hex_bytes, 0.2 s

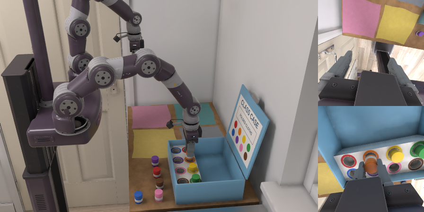R 124 882 1165, 0 100 -1, 9 -1 -100, 32. L -125 633 1571, 0 100 0, 9 0 -100, 94. Base. Camera 1009, 0 49 87, 100 1 0

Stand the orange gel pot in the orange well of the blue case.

80380180B800800800C0E800800800800800800000800800800
